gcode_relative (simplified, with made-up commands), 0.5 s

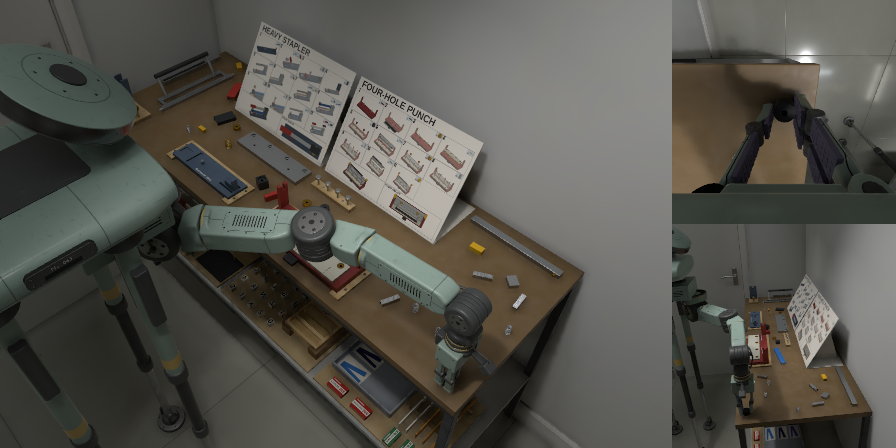R 504 -643 30, 0 0 -100, -100 0 0, 25. Base. Camera -123 -926 1201, 48 49 -73, 71 -70 0

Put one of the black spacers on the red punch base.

G91 G1 X6.3 Y33.5 Z76.8 A-2.1 B-0.4 C0.0 S0.4
